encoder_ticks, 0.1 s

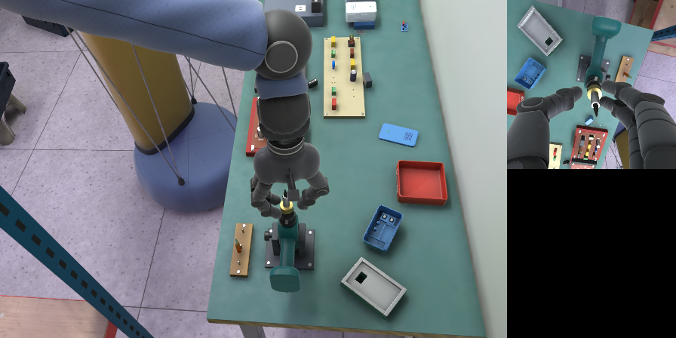R joints 111 43 -128 85 -69 18 -88, 856 -435 981, -1 0 -100, -79 -61 1, 30, tips 0 -27 176, 15 26 178, -15 25 178. Torso joints 739. Base. Camera 1122 -799 1712, -41 43 -80, 81 57 -10
3317,2538,589,3012,1266,2247,1048,30,0,-27,176,15,26,178,-15,25,178,739,0,0,2048

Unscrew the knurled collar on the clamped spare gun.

3298,2548,624,3006,1244,2234,1314,30,0,-27,176,15,26,178,-15,25,178,738,0,0,2048
